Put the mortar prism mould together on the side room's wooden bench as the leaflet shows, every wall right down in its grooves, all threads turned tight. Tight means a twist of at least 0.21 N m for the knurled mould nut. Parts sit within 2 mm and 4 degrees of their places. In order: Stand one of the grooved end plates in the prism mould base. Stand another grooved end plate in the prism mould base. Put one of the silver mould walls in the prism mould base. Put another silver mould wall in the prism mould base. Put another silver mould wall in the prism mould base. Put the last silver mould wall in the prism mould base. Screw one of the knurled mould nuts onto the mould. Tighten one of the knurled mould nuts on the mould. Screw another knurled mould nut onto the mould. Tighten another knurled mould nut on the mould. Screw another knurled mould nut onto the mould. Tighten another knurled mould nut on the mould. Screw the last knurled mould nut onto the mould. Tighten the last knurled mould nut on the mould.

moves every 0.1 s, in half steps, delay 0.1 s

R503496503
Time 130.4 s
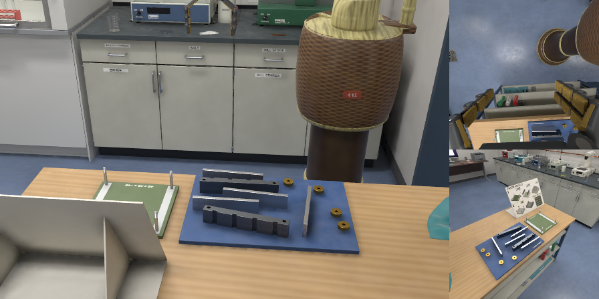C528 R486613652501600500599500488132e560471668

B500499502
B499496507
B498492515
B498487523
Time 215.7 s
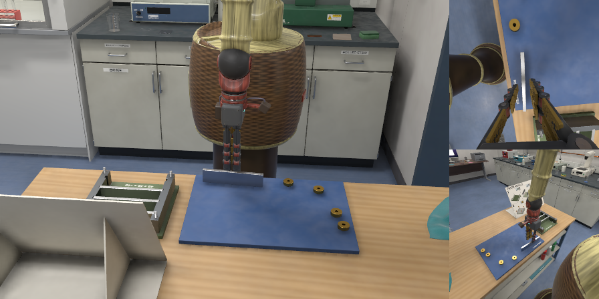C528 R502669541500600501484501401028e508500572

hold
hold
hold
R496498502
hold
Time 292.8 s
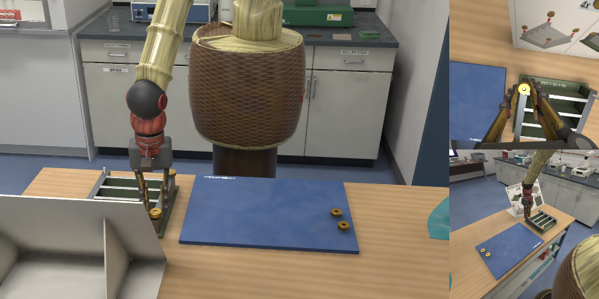C528 R456672489500600501400500507026e484527557

hold
R501496501500502500500
R501498501
hold
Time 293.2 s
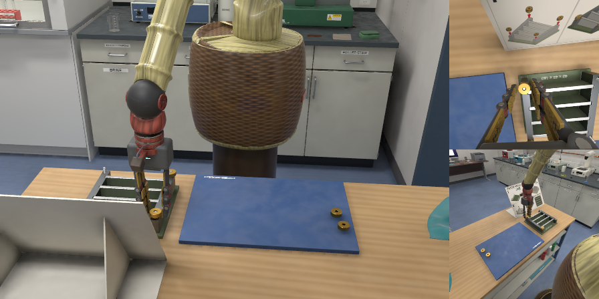C528 R456672489500600501401500516038e484527556

hold
hold
R500496503500454500500
R502496504500408500500
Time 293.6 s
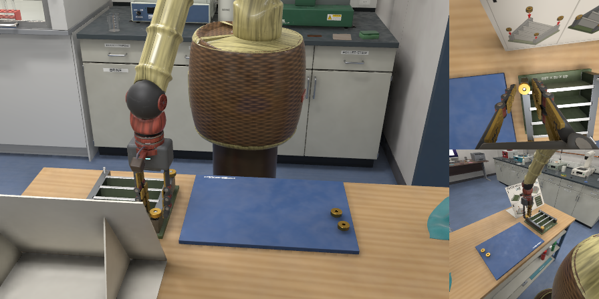C528 R456672489500600501400500494038e484527556

R502496504500388500500
R502496504499388499500
R500496503499388499500
R500496503500388500500
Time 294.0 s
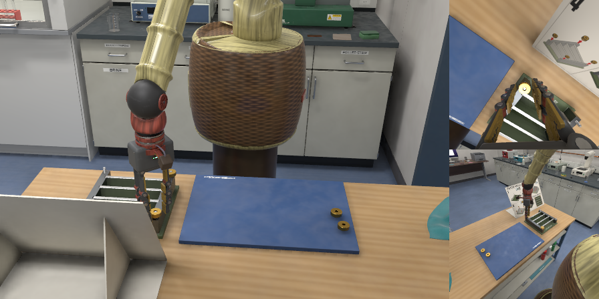C528 R456672489500600501429501430038e484527557

R500496503500388500500
R500496503500386500500
R499498501500386500500
R499498501500388500500
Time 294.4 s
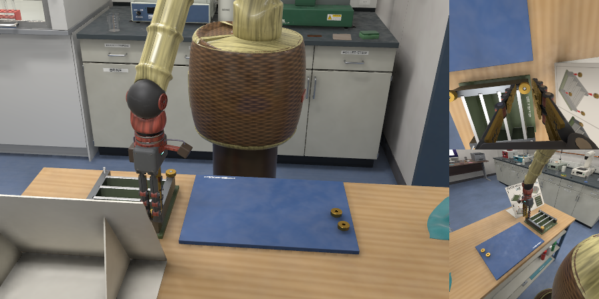C528 R456672489500600501513501401038e484527557

R500496503500388500500
R500496503499388499500
R501496501500388500500
R499496501500386500500
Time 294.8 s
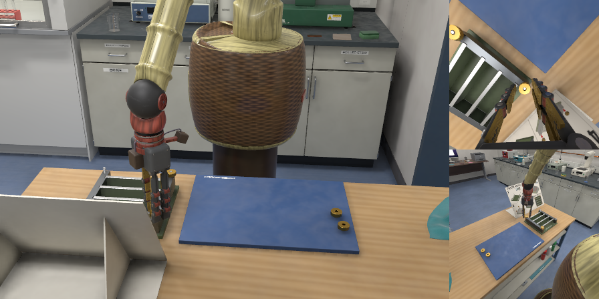C528 R456672489500600501582501442038e484527557

R500496500500386500500
R500498500500388500500
R501498501500388500500
R501496501500388500500
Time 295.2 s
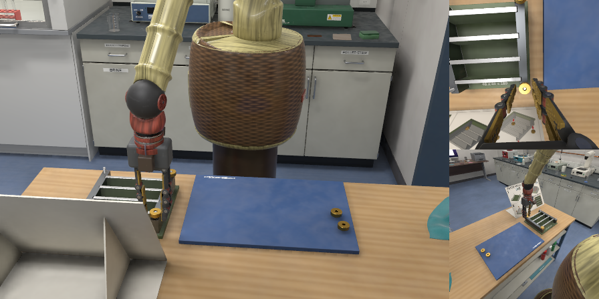C528 R455672489500600501598500521038e484527557

R501496501500386500500
R501496501500386500500
R501496501500388500500
R501496501500388500500
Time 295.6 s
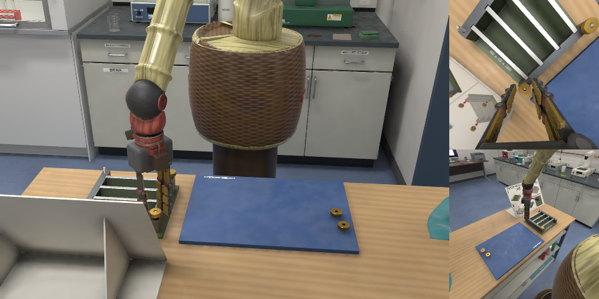C528 R455672489500600501560499580038e484527556

R501496501500388500500
R501498501499388499500
R501498501499386499500
R500496503500386500500
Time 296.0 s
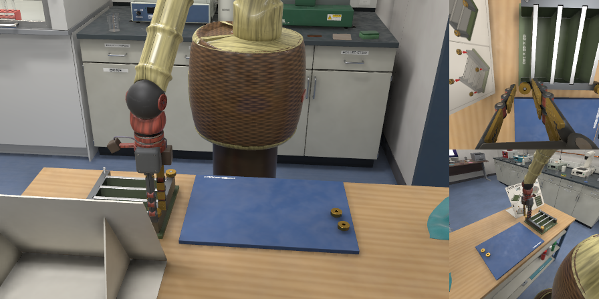C528 R456672489500600501472499596038e484527556

R502496504500388500500
R503496503500394500462
R503498503500428500500
R501496501500466500500
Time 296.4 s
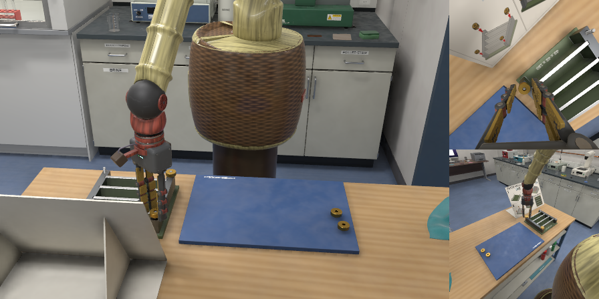C528 R456672489500600501422499563038e485527556

hold
R500496503500506500500
R500496503500546500500
R499496501500588500500
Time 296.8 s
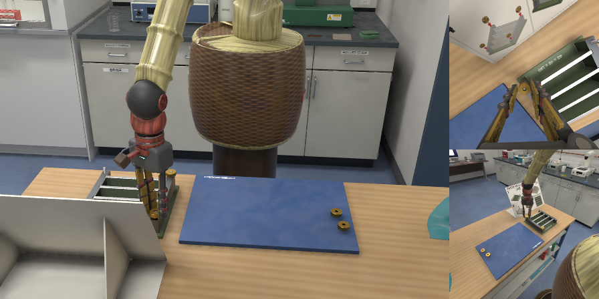C528 R456672489500600501428499569027e484527556

R499496501499610501500
R499496501499612501500
R499496501500612500500
R499496501500614500500
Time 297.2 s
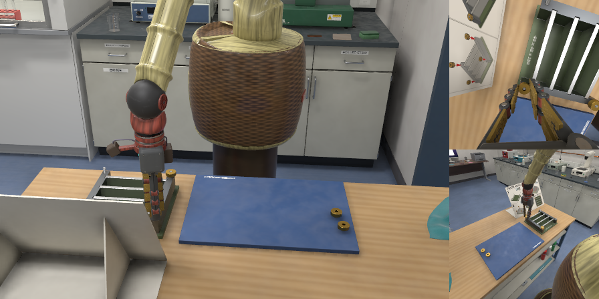C528 R456672489500600501500499600026e484527556

R499496501500614500500
R499496501500612500500
R499496501500612500500
R499496501500612500500
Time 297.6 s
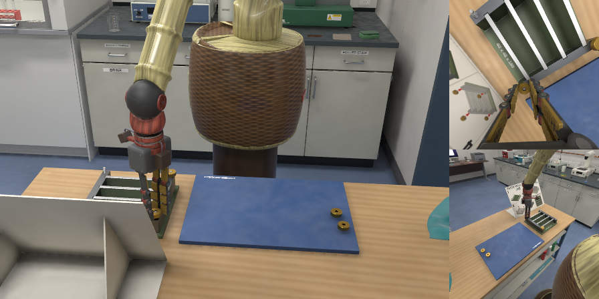C528 R456672489501600501573499568026e484527557

R500496503501614501500
R500496503501614501500
R500496503500612500500
R500496503499612501500
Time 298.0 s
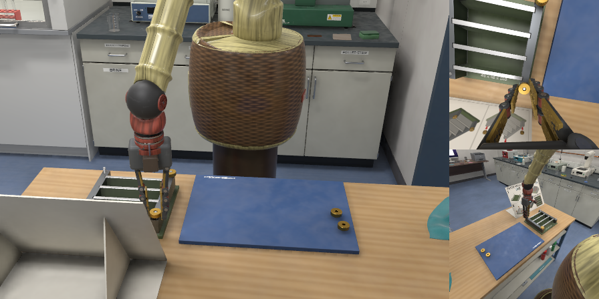C528 R456672489500600501600500492026e484527557

R500496503499614501500
R500496503500614500500
R500496503500612500500
R500496503500612500500
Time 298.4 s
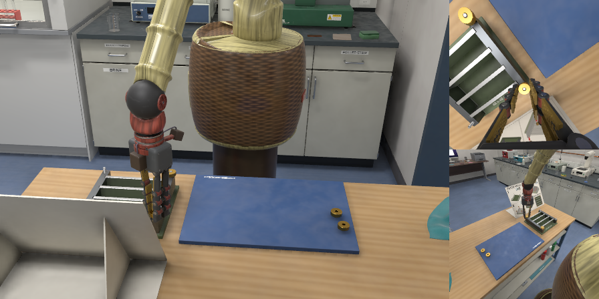C528 R456672489501600501562500422026e484527557

R500496503499614501500
R500496503501614501500
R500496503501612501500
R500496503500612500500
